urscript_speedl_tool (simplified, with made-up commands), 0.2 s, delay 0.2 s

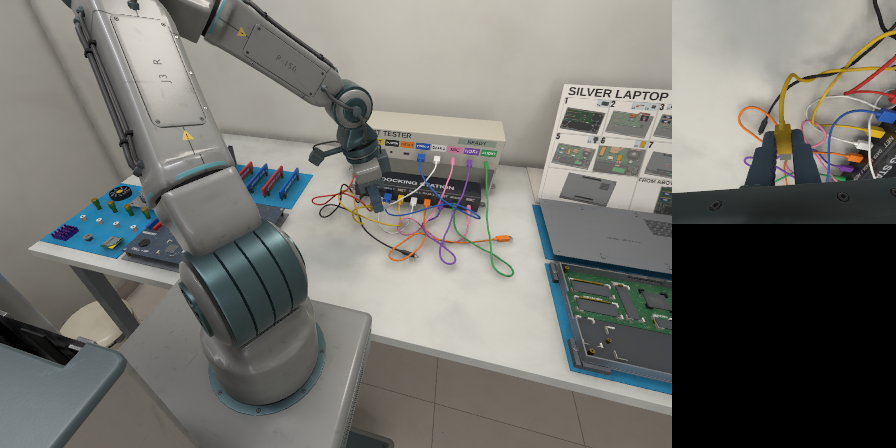R 76 426 572, 27 96 1, -7 1 100, 14. Base. Camera 550, -2 64 77, 100 3 0

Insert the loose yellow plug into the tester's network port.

speedl(in_tool([-0.140, 0.228, 0.013, -0.40, 0.01, -1.45]), a=5)
rq_move(238)
set_base([0.000, 0.000, 0.00])
